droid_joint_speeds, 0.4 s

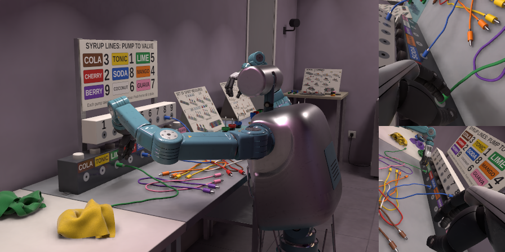R joints 104 74 -28 94 120 -105 -14, 423 -372 288, 9 17 -98, 58 79 19, 25, tips 15 27 125, 24 66 125, 6 67 125. L joints 107 51 -69 78 103 -83 -59, 624 290 104, 24 15 -96, -13 98 12, 23, tips 17 -28 124, 25 -67 126, 7 -66 126. Torso joints 151. Base. Camera -337 1628 520, 44 -88 -18, -89 -45 0

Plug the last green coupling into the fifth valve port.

[0.01, 0.00, 0.00, 0.00, 0.00, 0.00, 0.00, 0.74, 0.000, 0.000, 0.000, 0.000, 0.000, 0.000, 0.000, 0.000, 0.000, -0.02, 0.47, -0.04, -0.03, 0.09, 0.04, 0.12, 0.75, 0.000, 0.000, 0.000, -0.002, 0.002, 0.000, 0.000, 0.000, 0.000, -0.001, 0.000, 0.000, 0.000]
